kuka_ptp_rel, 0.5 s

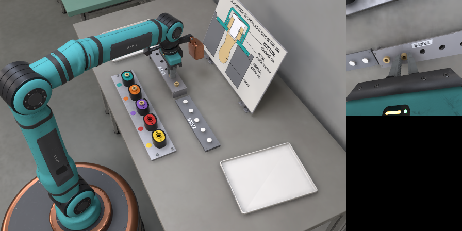R joints -36 -3 109 -1 74 20, 507 326 905, 1 -1 -100, -28 96 -1, 17. Camera 407 -778 2003, 6 63 -78, 99 -13 -4

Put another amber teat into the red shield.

PTP_REL {A1 2.52, A2 -5.06, A3 -0.94, A4 0.03, A5 5.96, A6 -2.58}
GRIP(0.1)
